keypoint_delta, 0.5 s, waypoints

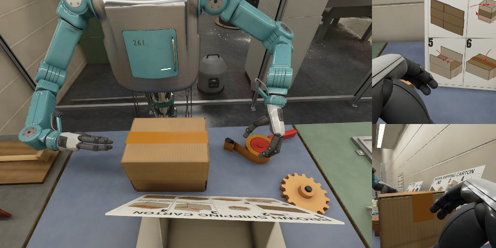R -279 474 390, 83 46 31, 54 -52 -67, 66, tips 15 7 125, 21 88 126, 4 87 125. L 215 483 377, -54 83 -16, -44 -11 89, 67, tips 15 -6 124, 21 -88 125, 4 -88 125. Base. Camera 616, -2 71 70, 100 2 0

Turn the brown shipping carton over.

R494538494526444523511447499t500499500i500500500m500500500 L464513464451449484456460478t500500500i500500500m500500500 B500500500
